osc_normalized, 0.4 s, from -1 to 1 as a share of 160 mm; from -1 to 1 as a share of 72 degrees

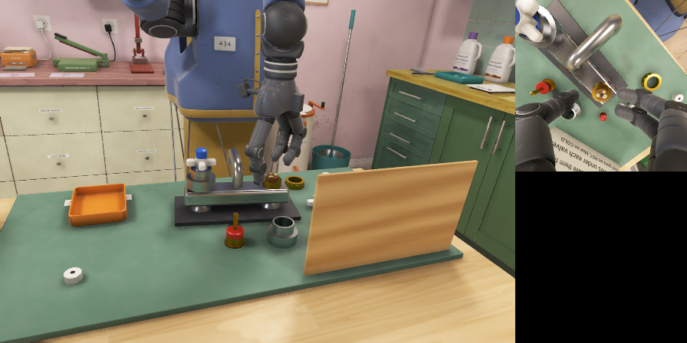R 710 -49 113, -2 2 -100, -67 74 2, 60, tips 0 -49 176, 15 33 161, -15 33 161. Base. Camera 1365 -271 410, -88 26 -41, 25 97 6

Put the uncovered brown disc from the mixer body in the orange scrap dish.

[0.000, 0.000, 0.000, 0.000, 0.000, 0.000, 0.58, 0.000, 0.099, -0.091, 0.000, -0.041, 0.001, 0.000, -0.041, 0.001, 0.000, 0.000, 0.000]
